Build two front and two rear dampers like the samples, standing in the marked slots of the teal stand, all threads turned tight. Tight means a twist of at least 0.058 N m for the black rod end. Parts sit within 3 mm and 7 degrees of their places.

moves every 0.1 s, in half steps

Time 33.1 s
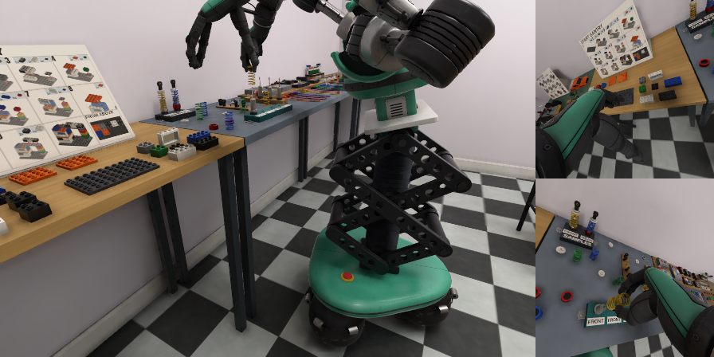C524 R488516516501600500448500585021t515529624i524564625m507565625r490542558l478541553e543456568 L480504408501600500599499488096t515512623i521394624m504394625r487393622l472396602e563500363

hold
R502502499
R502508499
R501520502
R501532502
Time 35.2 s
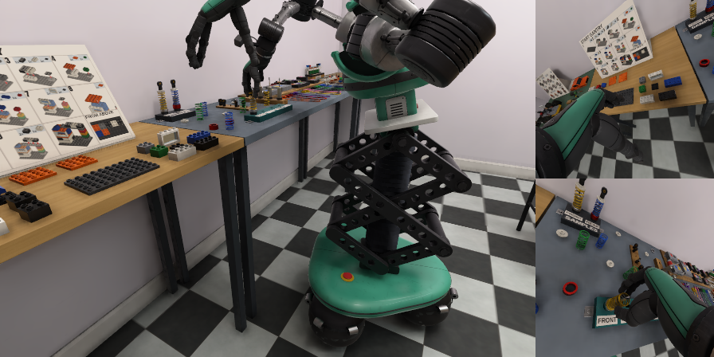C524 R489537517500600501448499585026t516527624i524567625m507568625r490542557l478541552e537463568 L480504408501600500599499488096t515512623i521394624m504394625r487393622l472396602e563500363

Rm500505500r500498503
Rt499495500i500504500r500497504l501497503
Rt499498500r500499506l501498503
R500492500t499498500i500502500m500501500l501498503
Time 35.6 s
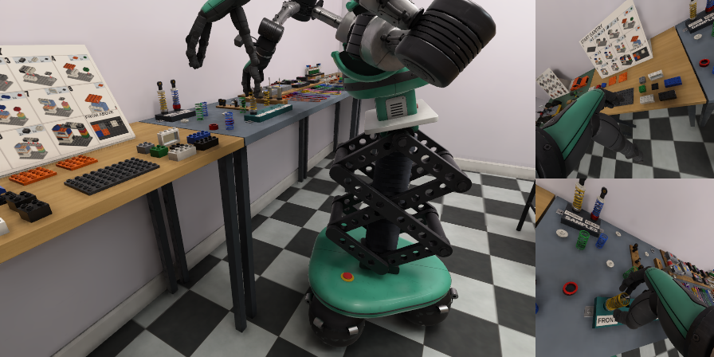C524 R489537516500600501448499585037t516521624i524573625m507573625r490540561l479539555e537463568 L480504408501600500599499488096t515512623i521394624m504394625r487393622l472396602e563500363

R500478500r500501503l500500502
R500462500m500501500r500500502l500500502
R497450502r500500502
R489450508l500500502
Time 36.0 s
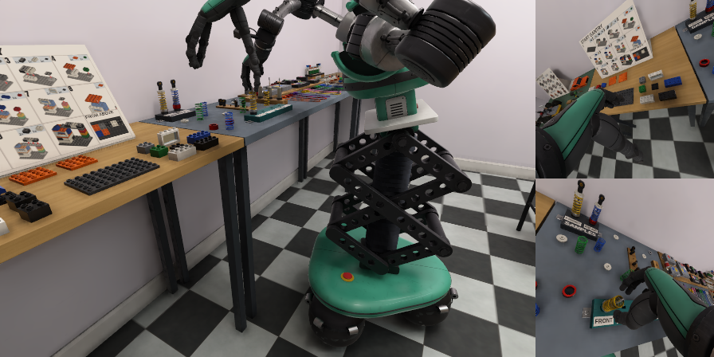C524 R488530517500600501448499585039t515520624i524574625m507574625r490540565l479538558e539461568 L480504408501600500599499488096t515512623i521394624m504394625r487393622l472396602e563500363

R479460516e512486506
R463474531l500501501e509492508
R439490546e502506513
R427510556e495518514
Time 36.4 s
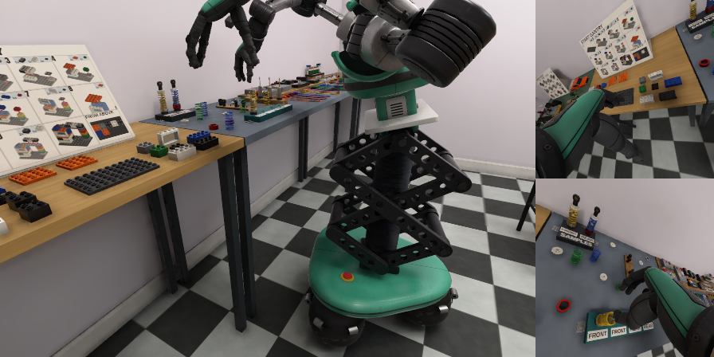C524 R480524523500600501448499585039t515520624i524574625m507574625r490540566l478539559e541460570 L480504408500600500599500488096t515512623i521394624m504394625r487393622l472396602e563500363

R423532561e491528514
R425550557e484536509
R433568551500498500500e482540506
R447576540
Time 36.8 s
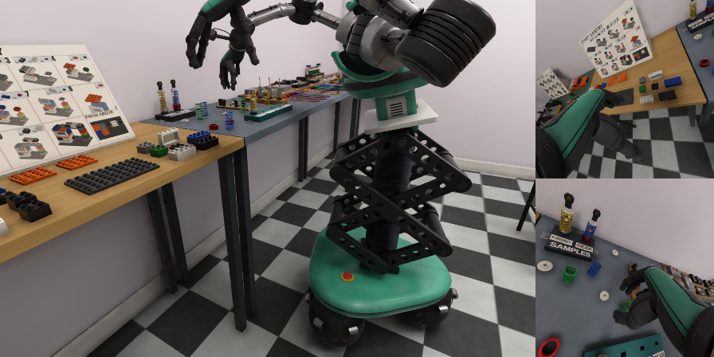C524 R465534534501600501447500585039t515520624i524574625m507574625r490540566l478539559e537467572 L480504408501600500599499488096t515512623i521394624m504394625r487393622l472396602e563500363

R465572527
R481564514
R492548506
R498528501
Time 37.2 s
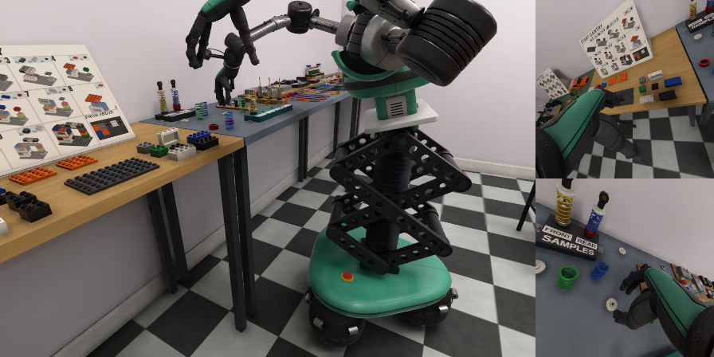C524 R460547538501600501447500585039t515520624i524574625m507574625r490540566l478539559e534474572 L480504408501600500599499488096t515512623i521394624m504394625r487393622l472396602e563499363

hold
R502502499
hold
hold
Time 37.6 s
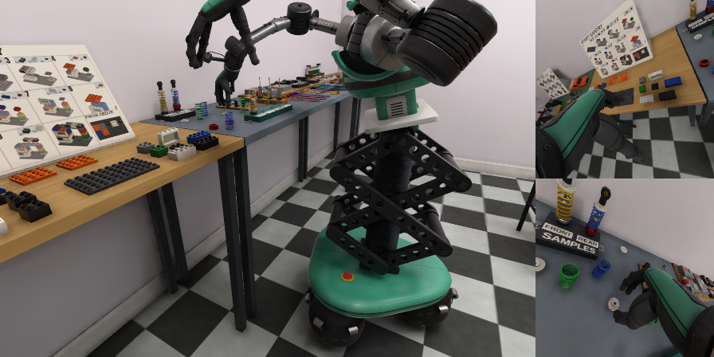C524 R460549538501600501447500585039t515520624i524574625m507574625r490540566l478539559e534475572 L480504408501600500599499488096t515512623i521394624m504394625r487393622l472396602e563499363

R500516500
R500530500
R500538500
R500536500t500503500i500497500m500498500
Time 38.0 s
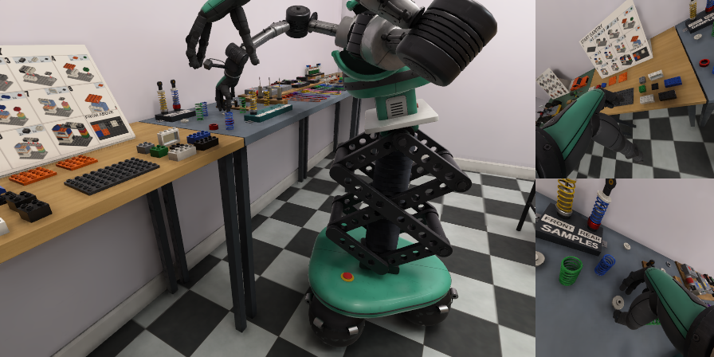C524 R460555538501600501447500585039t515520624i524574625m507574625r490540566l478539559e533478572 L480504408501600500599499488096t515512623i521394624m504394625r487393622l472396602e563499363

R503526500t500505500i500495500m500495500
R501514502t500505500i500495500
Rt500505500i500495500m500495500
Rt500505500i500495500m500495500
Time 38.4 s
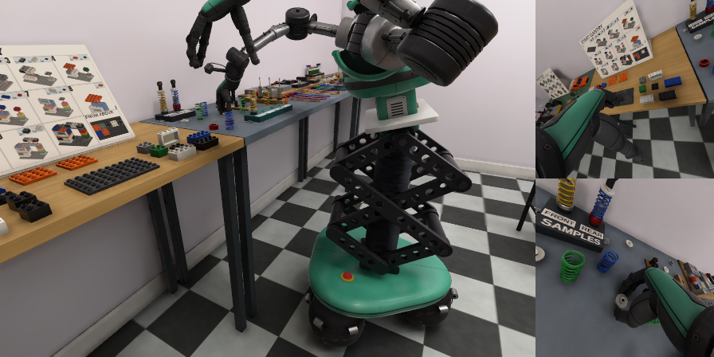C524 R460557538501600500447500585029t515524625i524568625m507568625r490540566l478539559e533479572 L480504408500600500599500488096t515512623i521394624m504394625r487393622l472396602e563499363

Rt500502500i500499500m500499500
Rt500506499i499498500m500498500r500500499l501500499
Rt500507498i499498499m500498499r500500497l501500497
hold
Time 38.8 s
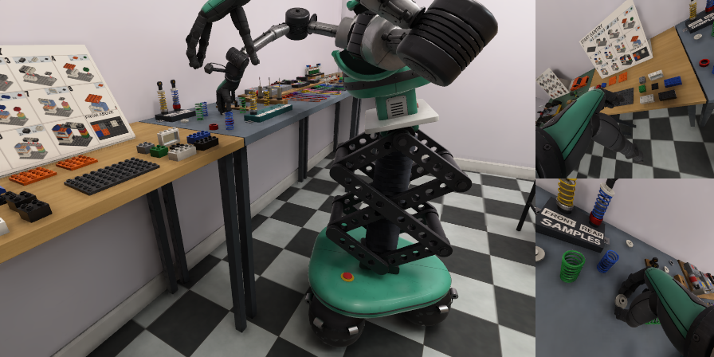C524 R460557538501600500447500585024t515527624i523565625m507566625r490540564l479539558e533479572 L480504408501600500599499488096t515512623i521394624m504394625r487393622l472396602e563499363

Rr500500497
Rr500500497l500501498
Rr500501498
Rr500501498l500501498
R500500500
R500488500
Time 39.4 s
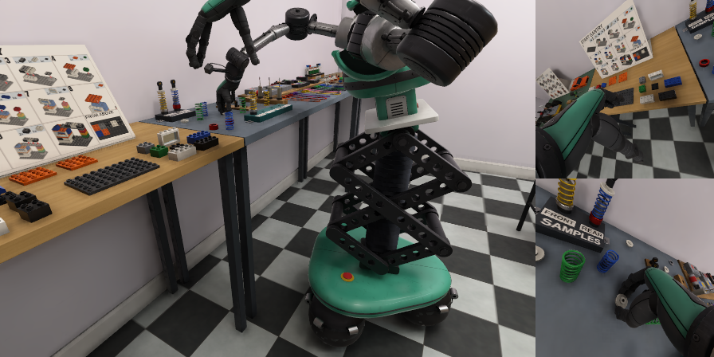C524 R460557538501600500447500585023t515527624i523565625m507566625r490541560l479541554e532479572 L480504408501600500599499488096t515512623i521394624m504394625r487393622l472396602e563499363

R503472500
R512448493t500503500
R522434483
R535424473
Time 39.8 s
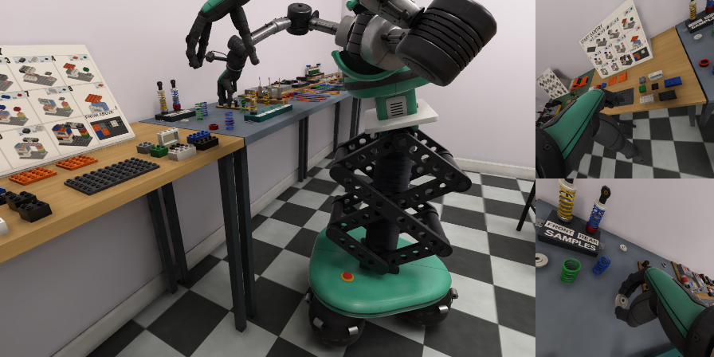C524 R462548537501600501447500585023t515527624i523565625m507566625r490541560l479541554e534475573 L480504408501600500599499488096t515512623i521394624m504394625r487393622l472396602e563499363

R546422465l500500501e520456503
R556424458e520454500
R561428454t500504499i500498500e518456494
R565436450e514466492
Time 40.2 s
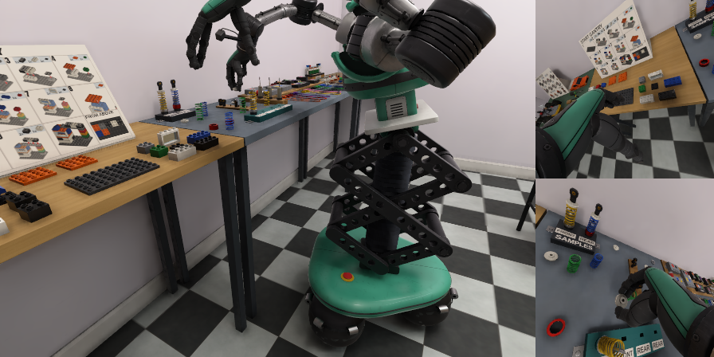C524 R475531527500600501447499585023t515527624i523565625m507566625r490541560l478541555e538466573 L480504408501600500599499488096t515512623i521394624m504394625r487393622l472396602e563500363

R567442449l500500499e514464489
R562462453499500498500e509472486
R553480460
R533496475
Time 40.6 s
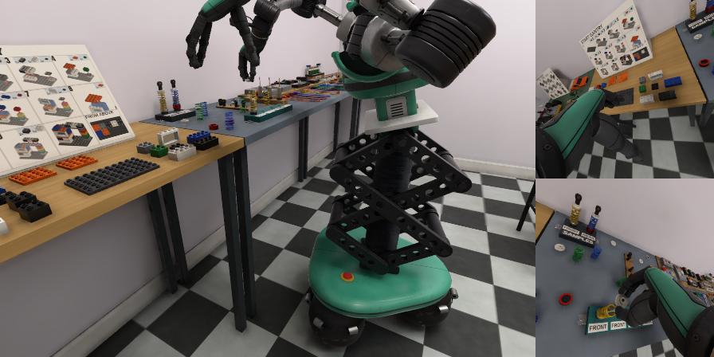C524 R487524518500600500447500585023t515527624i523565625m507566625r490541560l478541554e540460570 L480504408501600500599499488096t515512623i521394624m504394625r487393622l472396602e563500363

R518506487
R510514493
R506516495
R503512498
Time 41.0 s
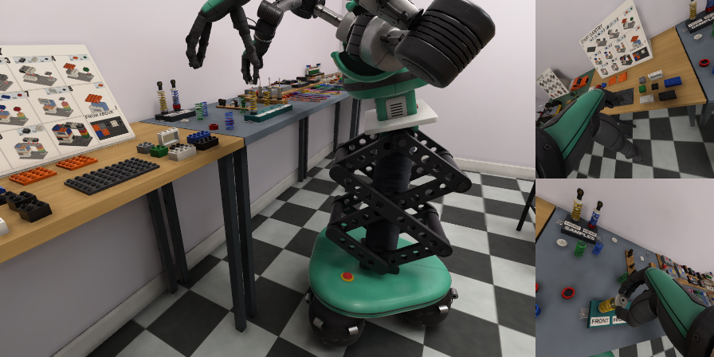C524 R488526517501600500447500585023t515527624i523565625m507566625r490541560l478541554e540461570 L480504408501600500599499488096t515512623i521394624m504394625r487393622l472396602e563500363

hold
hold
hold
R500500500501500502500
R500502500502500506500
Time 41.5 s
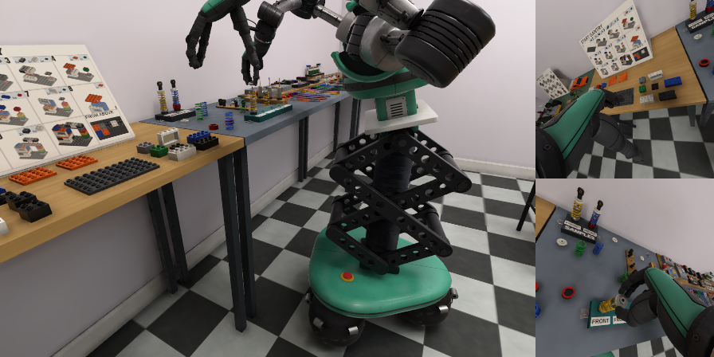C524 R488527517500600501447499585023t515527624i523565625m507566625r490541560l478541554e539461569 L480504408501600500599499488096t515512623i521394624m504394625r487393622l472396602e563500363

R500506500
R500506500
R502506499
R502506499
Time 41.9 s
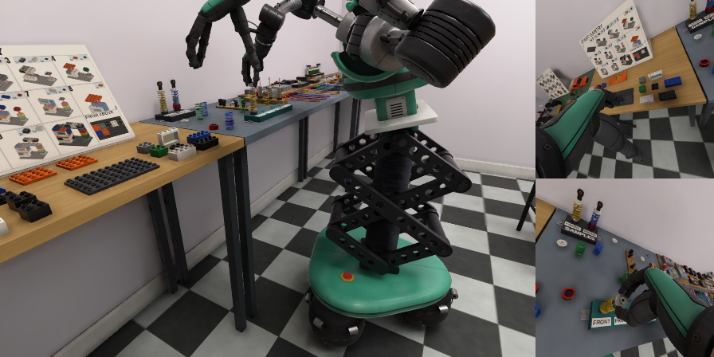C524 R488528517498600501447498585023t515527624i523565625m507566625r490541560l478541554e539461569 L480504408501600500599499488096t515512623i521394624m504394625r487393622l472396602e563500363

R500504500t501503500l501500501
hold
hold
hold
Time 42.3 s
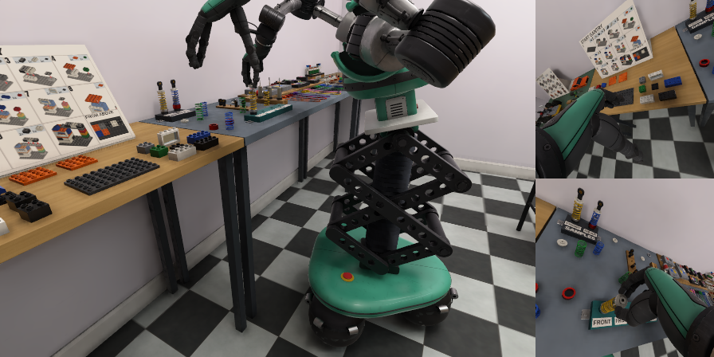C524 R488529517498600501447498585023t515527624i523565625m507566625r490541560l479541555e539462569 L480504408501600500599499488096t515512623i521394624m504394625r487393622l472396602e563500363

R500508500
R500516500
R502520499
R500518500
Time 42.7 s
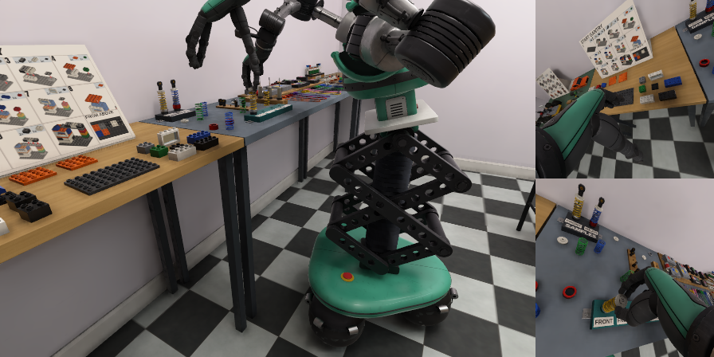C524 R488531516498600501447498585023t515527624i523565625m507566625r490541560l479541555e538463569 L480504408501600500599499488096t515512623i521394624m504394625r487393622l472396602e563500363

R500512500
R500508500t500503499
Rt500501500i500499500m500499500
R500502500t500499500i500501500m500501500
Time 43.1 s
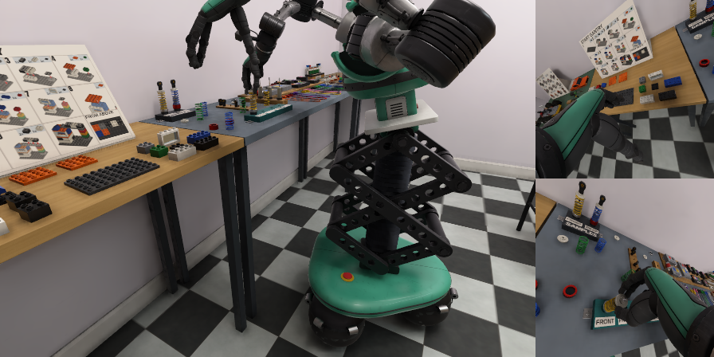C524 R488533516498600501447498585023t515527624i523565625m507566625r490541560l479541555e538464569 L480504408501600500599499488096t515512623i521394624m504394625r487393622l472396602e563500363

R500502500t500498500i500502500m500502500
Rt500498500i500503500m500503500
Rt500497500i500503500m500503500
Rt500494500i500506500m500506500r500500502l500500502
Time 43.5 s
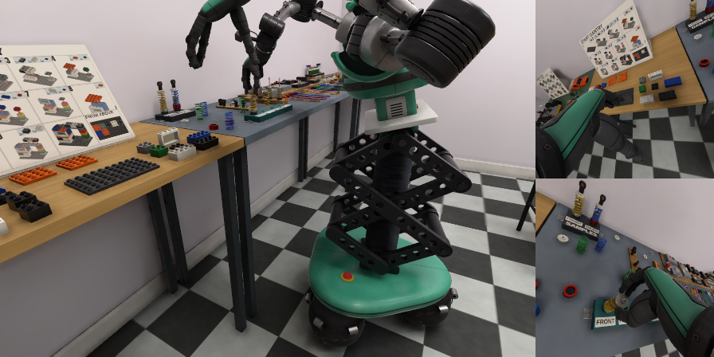C524 R488534516498600501447498585030t515524624i524569625m507569625r490541560l479541555e537464569 L480504408501600500599499488096t515512623i521394624m504394625r487393622l472396602e563500363

Ri500506500r500499504
Rr500499504
R501496502t500503500i500498500m500498501r500500504l500499503
R501480502500494500500t500508499m500498500r500500502
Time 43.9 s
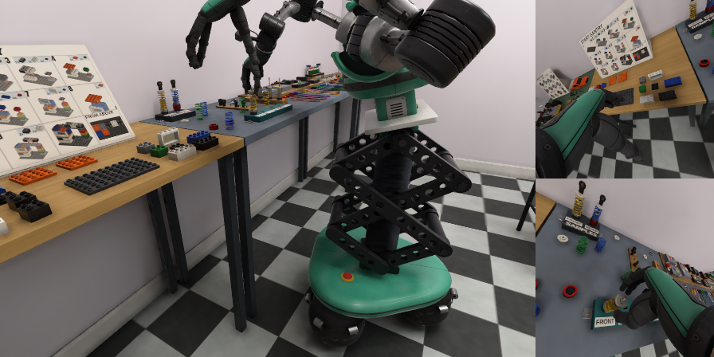C524 R488533517498600501447498584035t515522624i524572625m507572625r490540565l479540558e538464569 L480504408501600500599499488096t515512623i521394624m504394625r487393622l472396602e563500363

R501462502500488500500t500503500i500498500l500499502e517478510
R500444507500482500500t500505499i500498500m500498499
R502432519500476500500t501510498i500495499m499494499r500500498l500500498
R503432548500472500500t500501500i500499500m499500500r499500500l501500500
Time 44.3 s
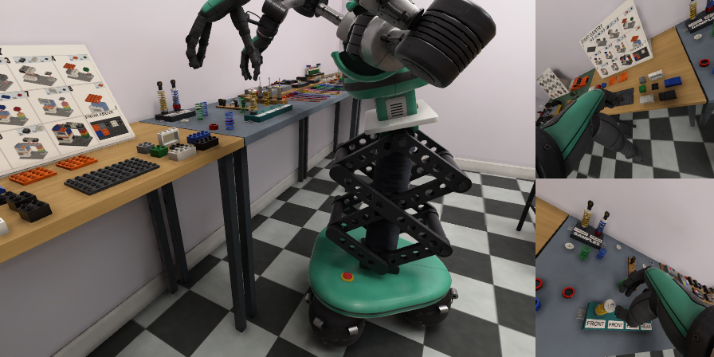C524 R488523518498600501437498577026t515528623i524569625m506569624r491540565l479539559e543459574 L480504408501600500599499488096t515512623i521394624m504394625r487393622l472396602e563500363

R504438575500468500500t500495501m500501501l500500501
R505452596500466500500e579510598
R507468608500464497500r500500501e591522600
R507482615500464497500i500501500e597536595
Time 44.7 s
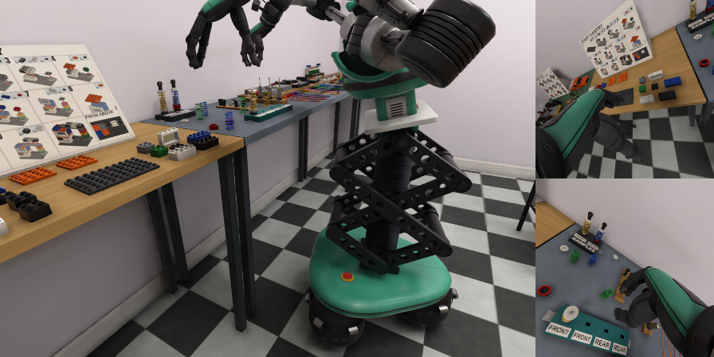C524 R490512540499600500418499557031t515524624i524569625m506570625r490540566l478539560e559461593 L480504408501600500599499488096t515512623i521394624m504394625r487393622l472396602e563500363

R507490615502464499500e597548585
R507496615500462500500e597556572
R507502615500462500500e595560559
R507508615502464499500e589558545
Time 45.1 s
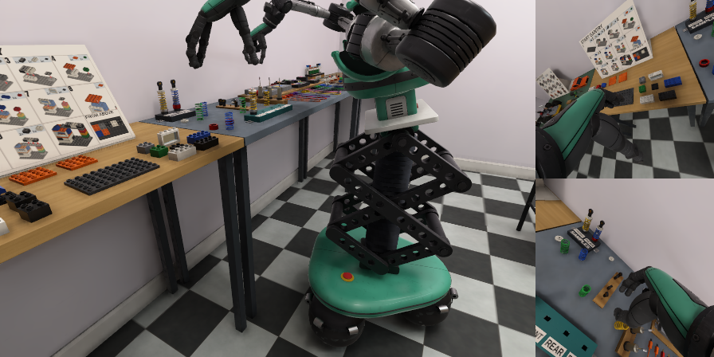C524 R491512564499600499406499533032t515524624i524570625m506570625r490540566l478539560e579472608 L480504408501600500599499488096t515512623i521394624m504394625r487393622l472396602e563500363

R507512615502464499500
R506518614502464499500
R506520614500464500500
R506526611500462500500
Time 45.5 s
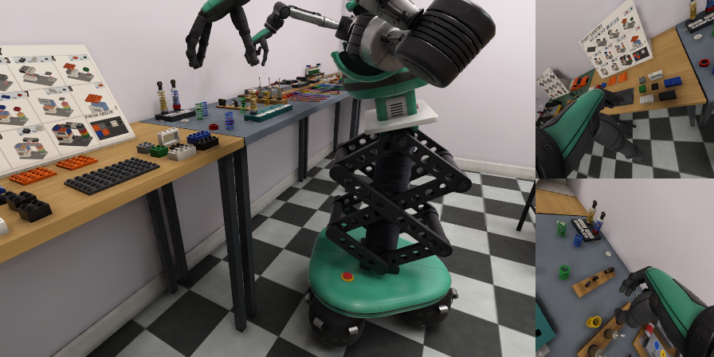C524 R492515584500600499401500511032t515524624i524570625m506570625r490540566l478539560e594483613 L480504408501600500599499488096t515512623i521394624m504394625r487393622l472396602e563500363

R507530608503464500500
R506536594503468500500
R503538573502472499500
R502534546502480499500
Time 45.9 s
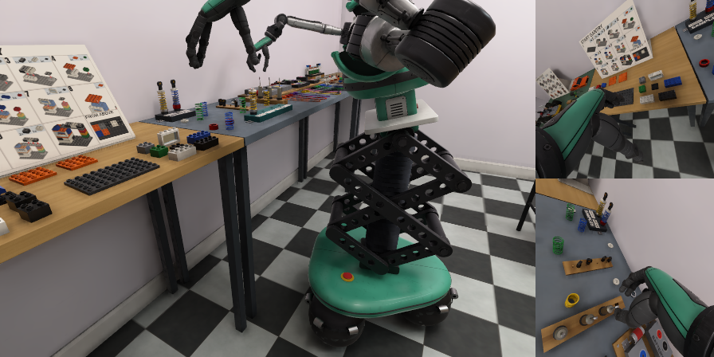C524 R494523605501600500401501485032t515524624i524570625m506570625r490540566l478539560e600489614 L480504408501600500599499488096t515512623i521394624m504394625r487393622l472396602e563500363

R501526524501488502500
R502514509501494502500
hold
hold
hold
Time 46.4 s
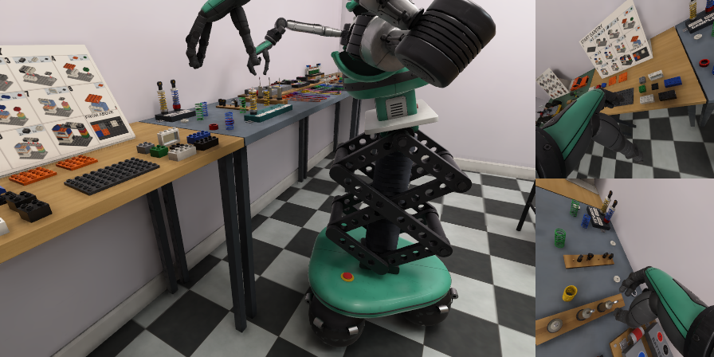C524 R494526607500600500402500482032t515524624i524570625m506570625r490540566l478539560e600490614 L480504408501600500599499488096t515512623i521394624m504394625r487393622l472396602e563500363

hold
R499502498
R499520498
R499540498
R500560500
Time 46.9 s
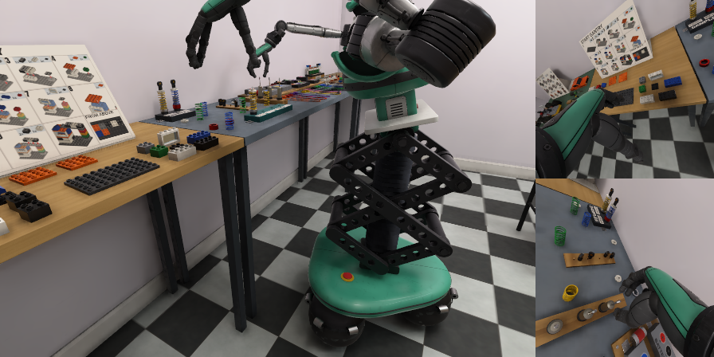C524 R493530607500600500402500482032t515524624i524570625m506570625r490540566l478539560e600491614 L480504408501600500599499488096t515512623i521394624m504394625r487393622l472396602e563500363

R500568500e504506502
R502560499
R500540500500500500500t500503500i500498500m500497500
R502526499t500505500i500496500m500495500
